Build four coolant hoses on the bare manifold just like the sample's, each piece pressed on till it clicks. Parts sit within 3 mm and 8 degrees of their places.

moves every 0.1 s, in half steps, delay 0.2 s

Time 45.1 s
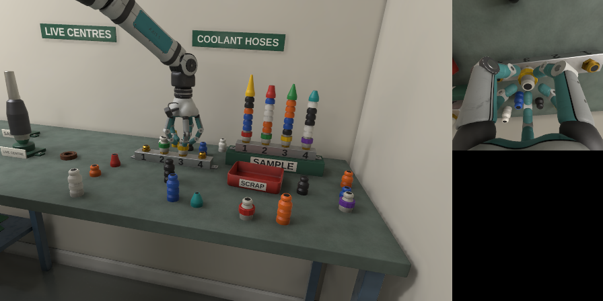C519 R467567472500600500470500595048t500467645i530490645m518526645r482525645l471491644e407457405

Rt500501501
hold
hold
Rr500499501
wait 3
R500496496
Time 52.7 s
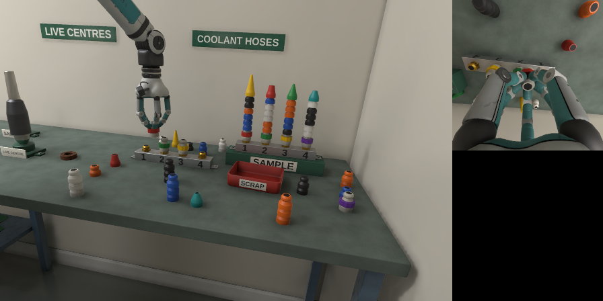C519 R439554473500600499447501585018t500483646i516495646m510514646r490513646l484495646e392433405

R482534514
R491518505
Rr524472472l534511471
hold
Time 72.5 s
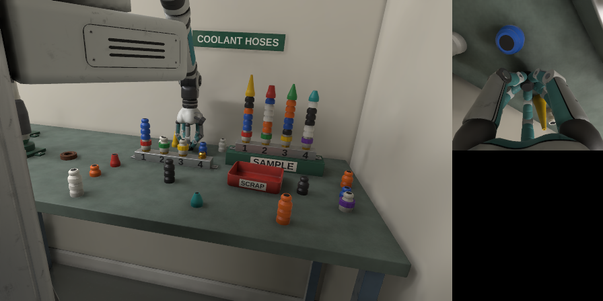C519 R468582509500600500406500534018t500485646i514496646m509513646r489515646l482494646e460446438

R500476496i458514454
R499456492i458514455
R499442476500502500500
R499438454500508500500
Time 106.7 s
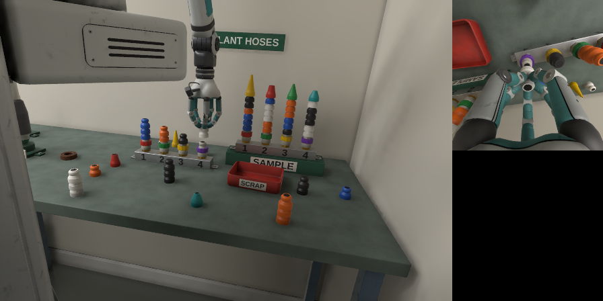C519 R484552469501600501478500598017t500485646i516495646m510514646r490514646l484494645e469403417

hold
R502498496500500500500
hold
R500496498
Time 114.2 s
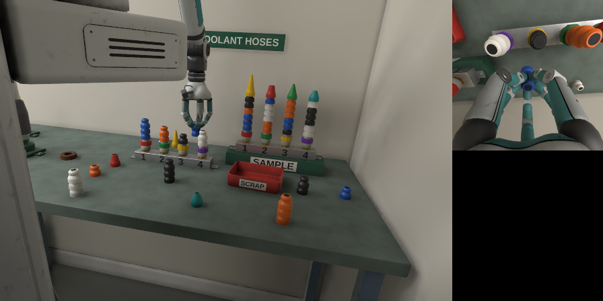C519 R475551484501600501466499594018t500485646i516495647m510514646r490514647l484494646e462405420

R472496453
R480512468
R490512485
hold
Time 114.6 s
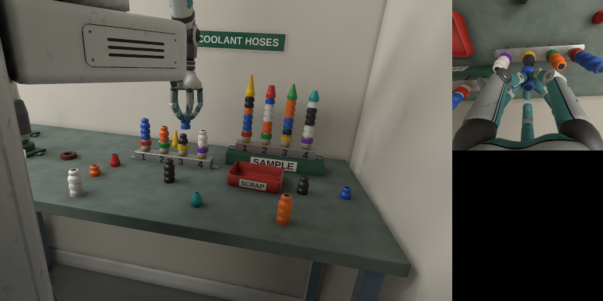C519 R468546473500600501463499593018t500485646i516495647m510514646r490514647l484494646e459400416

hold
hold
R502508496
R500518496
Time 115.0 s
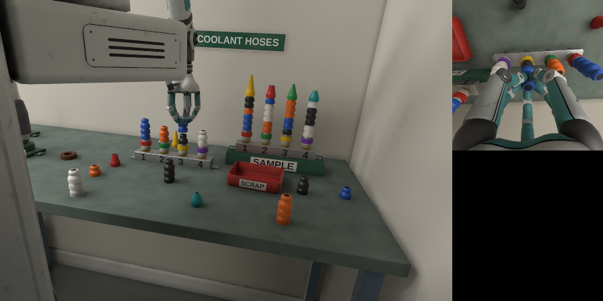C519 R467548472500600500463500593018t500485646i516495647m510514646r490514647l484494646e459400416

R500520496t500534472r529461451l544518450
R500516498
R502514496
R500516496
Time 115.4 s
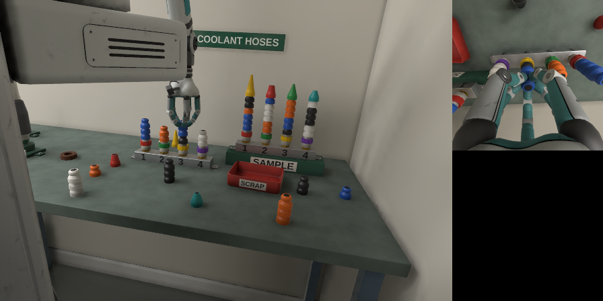C519 R467552472500600500463500593018t500485646i516495647m510514646r490514647l484495646e460403419

R500520496
R500530496
R500530496t500535470m472461452r528461451l544515452
hold
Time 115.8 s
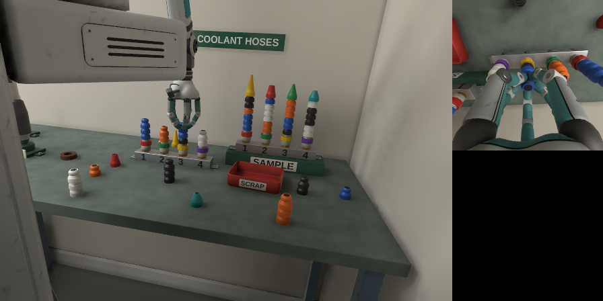C519 R467553473500600501463499593018t500485646i516495647m510514646r490514646l483494646e460404420

hold
R500512496
R500498496
R500494496
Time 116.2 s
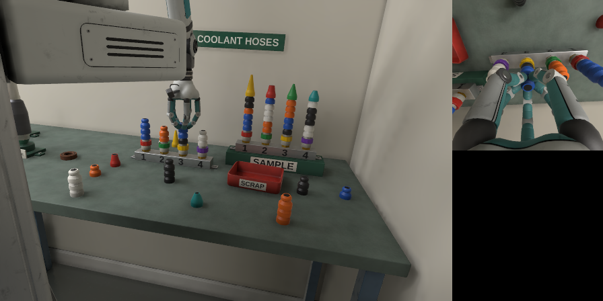C519 R467553472500600501463499593018t500485646i516495647m510514646r490514646l483494646e460404419

hold
hold
Rt500506493i482506486m489485487r511485486l516505487
Rt500487496i509497499m506508499r494508499l491497499
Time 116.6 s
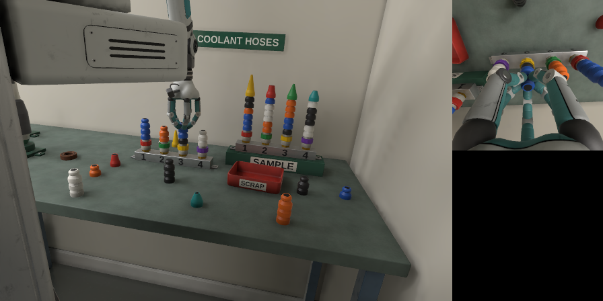C519 R467553472500600501463499593018t500485646i516495647m510514646r490514647l483494646e460403419

Rt500487496
Rt500487495i510498499m506508499r495509499l490498499
Rt500491502i513497501m508511501r493511501l487497501
Rt500497505i507498502m504506502r496506502l493498502
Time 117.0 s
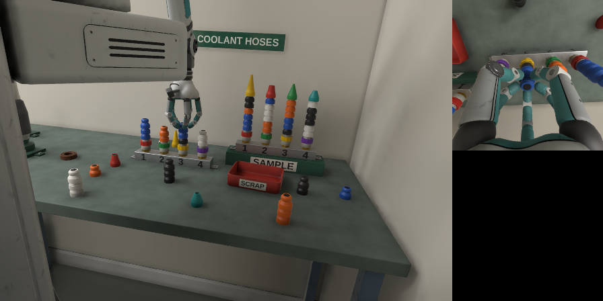C519 R467552473500600501463499593033t500474642i521493645m514519645r486519645l477492645e460403419

Rm502503502r498503502l497499502
Rt500502503i500500501r500499501l501500501
Ri499500500
hold
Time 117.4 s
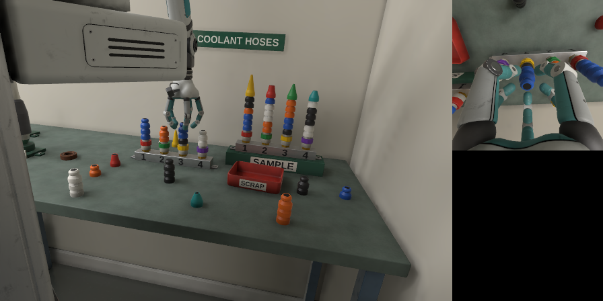C519 R467552472500600500463500593047t500469646i530491647m518525646r481525647l470490647e460403419

hold
R500476496t500501500i498500500m500499500r501499500l501501500
R495456493i498500499
R479454474t500508497i488504495m493491496r507491496l511504496
R458468454t500501500i498501500m500499500r501499500l501500500
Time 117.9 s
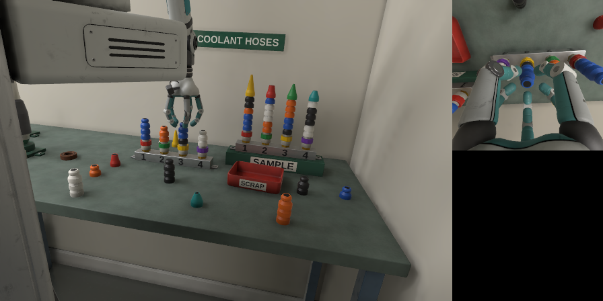C519 R467548472500600500463500593045t500470646i528491647m518525646r482524646l471491646e459400416

R442490438t500503499i497501499m498497499r503497499l504501499
R431512427500498500500t500510496i488504494m492489494r508489494l513504494
R429522424t500499501i503499501m501501501r499502501l498499501
R429522424t500496502
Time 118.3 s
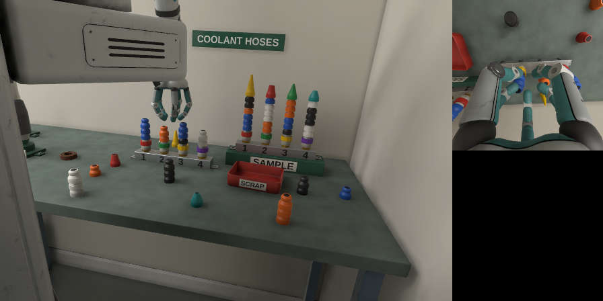C519 R455545460500600500463500593031t500476645i521493644m514519644r487518644l478493644e453393410

R429524422m505507504
R429524422500498500500
R429524424
R429524424
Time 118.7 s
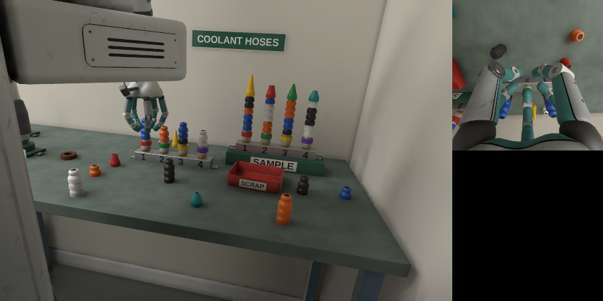C519 R439551444501600501462500593039t500472647i526492646m516522646r484522646l474491646e443392409

R429524424
R429524424
R429524424498498502500
R431524425
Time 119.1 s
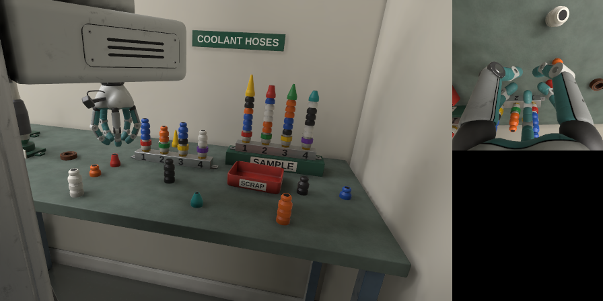C519 R425556430501600501462500592040t500472647i526492646m516522646r484522646l473491646e433393408

R438524431
R445522440
R461522458
R475522475500500500500
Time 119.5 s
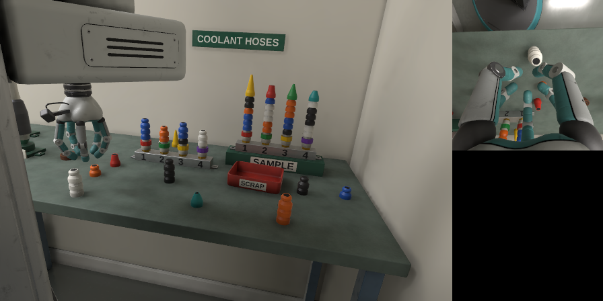C519 R409562412500600500461500592040t500472647i526491646m516522646r484522646l473491646e414398405

R487512491
R498502498
hold
R502498500
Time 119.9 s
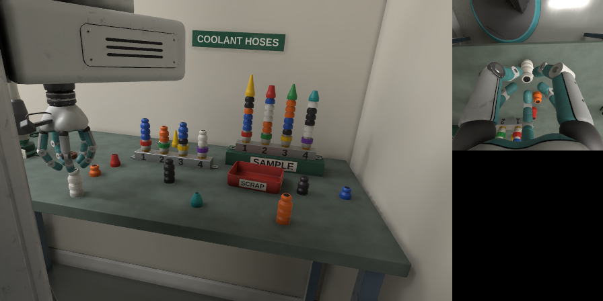C519 R405566409501600500461500592040t500472647i526491646m516522646r484522646l473491646e409401404

hold
hold
hold
hold
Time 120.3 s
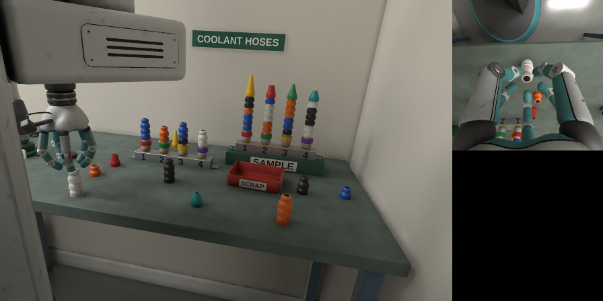C519 R406565409500600500461500592040t500472647i526491646m516522646r484522646l473491646e409401404

R502500500
hold
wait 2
R504524498t500504500i498501500m498498500r501498500l503501500
R506544497t500505500i496501500m497497500r502497500l504501500
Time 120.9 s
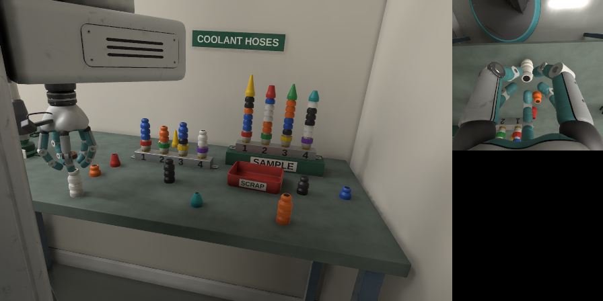C519 R406566409500600500461500592040t500472647i526491646m516522646r484522646l473491646e409401405

R504534498t500505500r502496500
Rt500505500i496501500m497496500r503496500l504501500
Rt500505500i496501500m498496500r503496500l504501500
Rt500505500i496501500m498496500l504502500
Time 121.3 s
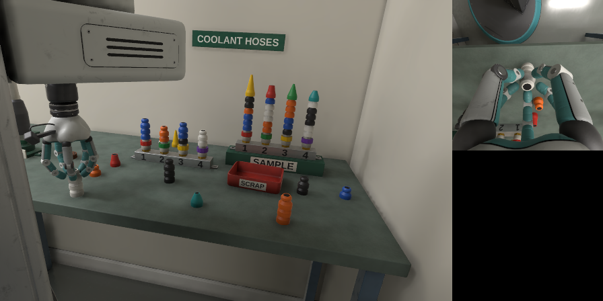C519 R406572409500600500461500592031t500478647i523493646m514519646r486519646l477492646e406408409

Rt500505500i496501500m497496500r503496500l504502500
Rt500505500i496502500m497496500r503496500l504502500
Rt500500499i496502500m498498500r500500499l505501500
Rt500500499i496502500m500500499r500501499l503501500
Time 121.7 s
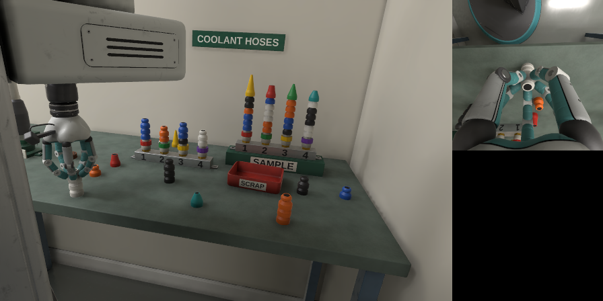C519 R406572409500600500461500592022t500482647i519494646m511515647r488516647l481494647e406408409

Rt500509496i491503496m493491495r507491495l509503495
Rt500524486i473509480m481475479r519474480l528509479
Rt500535475i460513461m473463460r527463461l542513460
Rt500537470i457514454m471461452r528461453l544514453
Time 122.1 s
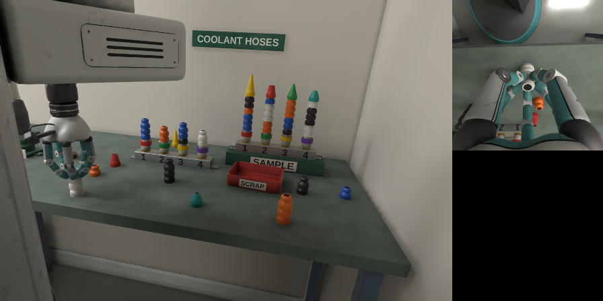C519 R406572409500600500461500592019t500484646i516495646m511514647r489515646l483495646e406408409

R502494500t500536470l544515453
R504476504t500535470
R509458511i458513456m473461452
R524452531l544516453
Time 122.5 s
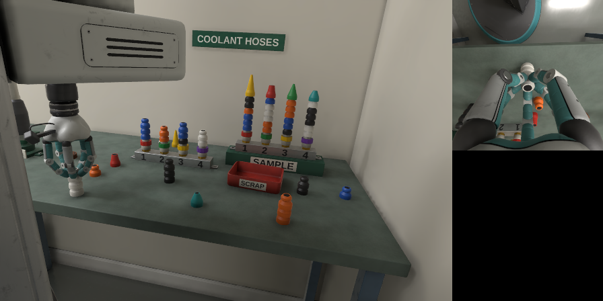C519 R406570410500600500461500592018t500486646i515496645m510515646r489515646l483494646e408406408

R538454552
R548456571
R556456582
R559456588500498500500
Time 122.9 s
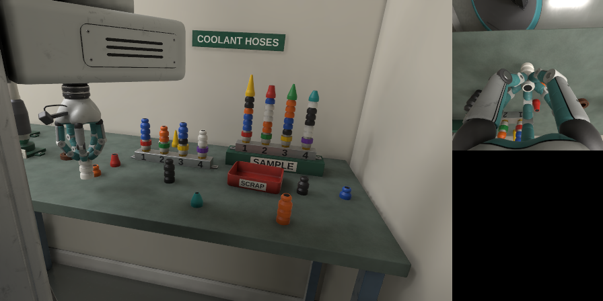C519 R413560420500600500461500592018t500486646i515496645m510515646r489515646l483494646e421397407

R559456588
R558454586
R556454584t500535471i458512456l544517452
R556456584
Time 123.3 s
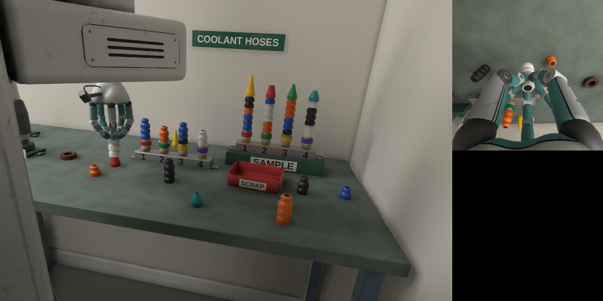C519 R426550440500600499460500592018t500486646i515496645m510515646r489515646l483494646e435392407

R558456584
R558456586
R556456584
R551464577
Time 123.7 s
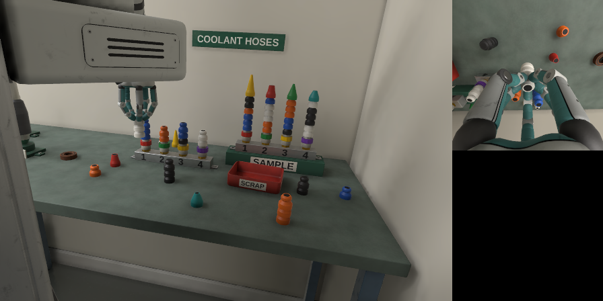C519 R439541459500600500460500592018t500486646i515496645m510515646r490515646l483494646e444391407

R544476567
R534496548r528460452l544518451
R522512532
R512512513
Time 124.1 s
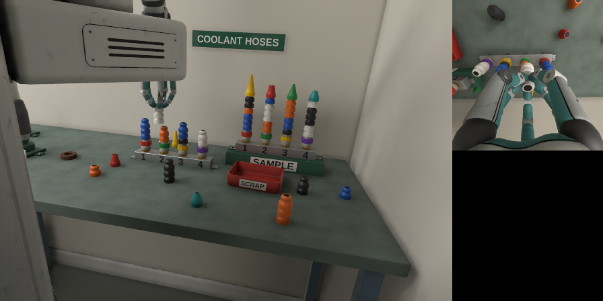C519 R449536474500600499460500592018t500486646i515496645m510515646r490515646l483495646e449393411

hold
R500498496502498500500
hold
hold
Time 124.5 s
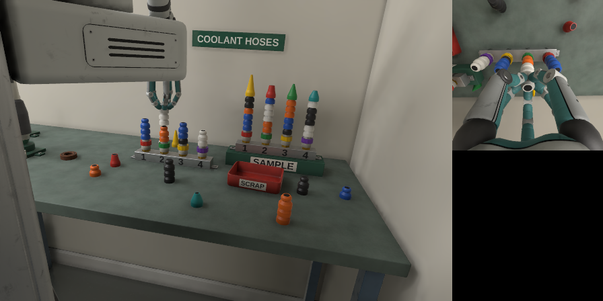C519 R450538476500600500459500591018t500486646i515496645m510515646r490515646l483495646e450395412

Rt499534471m473460452r527460452l543519451
hold
R498496496
R497496494
hold
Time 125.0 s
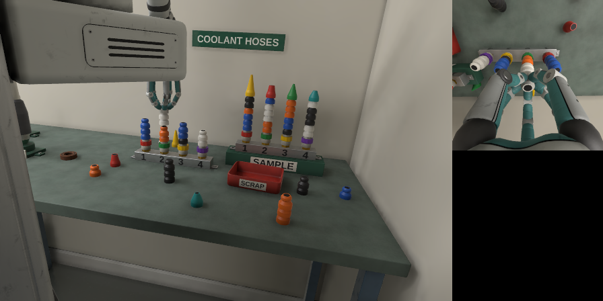C519 R450538476500600500459500591018t500486646i515495645m510514646r490515646l483495646e450395412

hold
hold
R500508498
R500518496
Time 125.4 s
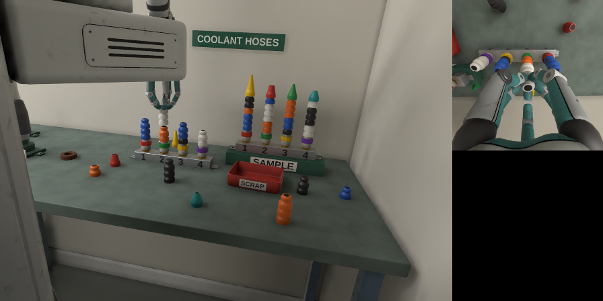C519 R450538476500600500459500591018t500486646i515495645m510514646r490515646l483495646e450395412

R500520496
R500516498
R500514496
R500514496
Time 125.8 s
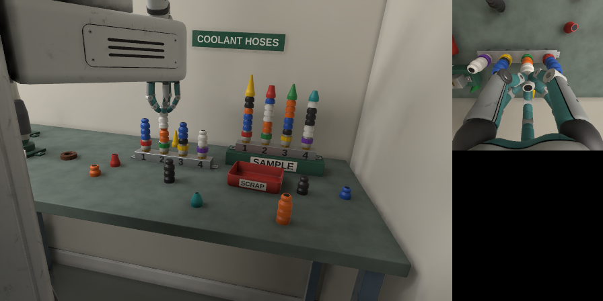C519 R450542476500600500459500591018t500486646i515495645m511514646r490515646l483495646e450397415

R499522494t499534472i458514456m472461452
R500530496t500535470i458514455r528461452l545513453
R500532496
hold
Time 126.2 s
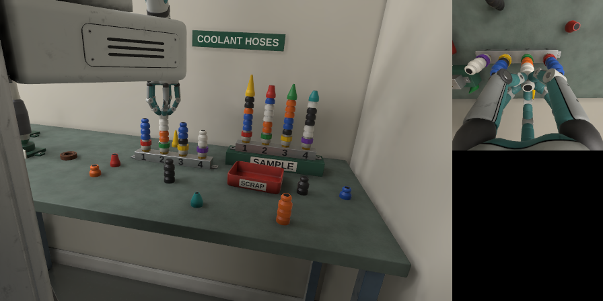C519 R450543476500600501459499591018t500486646i515495645m511514646r490515646l483495646e450398416

hold
R499514494
R499498494
R500494496
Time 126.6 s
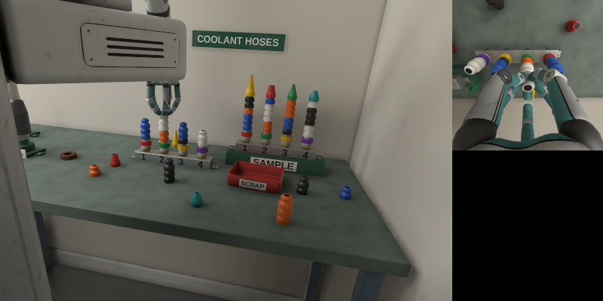C519 R450543476500600501459499591018t500485646i515495645m510514646r490515646l483495646e450398415

hold
hold
Rt500507493i486505489m489485487r511485487l516505488
Rt500487496i509497499m506508499r494508499l491497499
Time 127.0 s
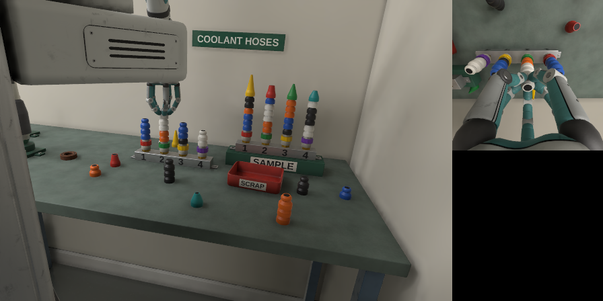C519 R450543476500600501459499591018t500485646i515495645m510514646r490515646l483495646e450398415

Rt500487496
Rt500487496i510498499m505508499r494508499l490498499
Rt500488501i512497500m507511501r493511500l488497500
Rt500495504i508498502m504506502r496505502l493498502
